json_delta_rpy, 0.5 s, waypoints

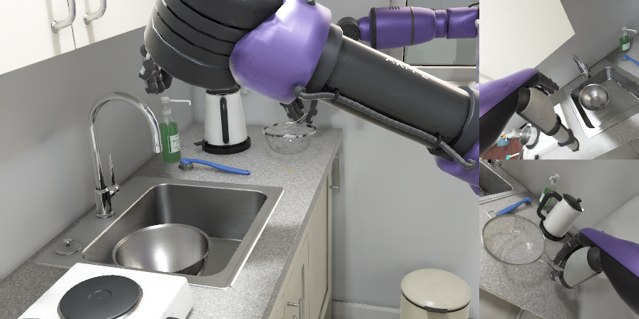R 646 -808 99, 0 0 -100, 100 0 0, 19, tips 28 60 217, 36 106 220, 7 104 219, -22 101 212, -48 104 191. L 663 47 440, 0 0 -100, -100 0 0, 168, tips 26 19 216, 37 -182 218, 7 -183 219, -22 -184 213, -49 -181 180. Camera 262 1060 695, 30 -88 -37, -95 -30 -6

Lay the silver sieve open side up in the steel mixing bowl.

{"right": {"position": {"x": 0.9, "y": -0.3, "z": 31.4}, "rotation": {"roll": 0.3, "pitch": 0.2, "yaw": 0.0}, "grip": 0.03, "thumb": {"thumb_x": 0.7, "thumb_y": 29.9, "thumb_z": -10.1}, "index": {"index_x": -0.7, "index_y": -18.9, "index_z": -6.8}, "middle": {"middle_x": 0.4, "middle_y": -7.0, "middle_z": -2.7}, "ring": {"ring_x": 0.3, "ring_y": -2.8, "ring_z": -0.9}, "little": {"little_x": 0.0, "little_y": -0.1, "little_z": 0.0}}, "left": {"position": {"x": 0.1, "y": 0.2, "z": -0.1}, "rotation": {"roll": -0.1, "pitch": -0.1, "yaw": 0.0}}}
